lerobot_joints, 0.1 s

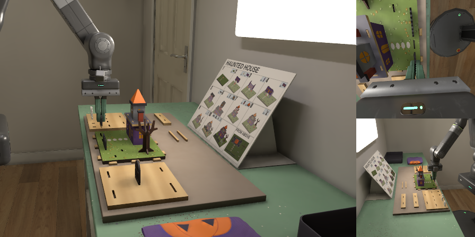R joints 1 36 110 -1 35 99, 432 -75 88, 0 -1 -100, -99 17 0, 3. Torso joints 477. Base. Camera 165 -1072 366, 46 85 -26, 88 -47 4
{"j1.pos": 1.4, "j2.pos": 35.6, "j3.pos": 109.9, "j4.pos": -0.6, "j5.pos": 34.5, "j6.pos": 98.8, "grip.pos": 3, "t1.pos": 477.2, "forward.pos": 0.0, "left.pos": 0.0, "turn_left.pos": 0.0}

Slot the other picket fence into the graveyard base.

{"j1.pos": -0.4, "j2.pos": 37.6, "j3.pos": 110.0, "j4.pos": -0.1, "j5.pos": 32.3, "j6.pos": 100.3, "grip.pos": 0, "t1.pos": 477.2, "forward.pos": 0.0, "left.pos": 0.0, "turn_left.pos": 0.0}
